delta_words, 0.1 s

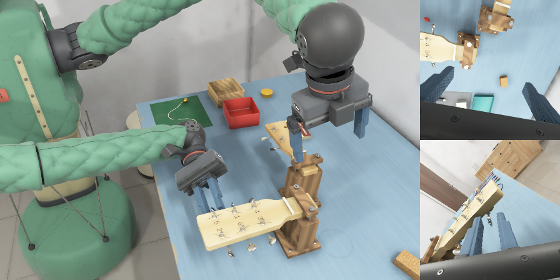R -12 570 458, 28 15 -95, -81 56 -16, 23. L 200 402 467, 19 98 6, 94 -20 28, 110. Camera 675, -2 64 77, 100 3 0

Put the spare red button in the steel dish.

R left 3 up 1 away 9 tipaway 1 ccw 2 tipleft 2 L right 0
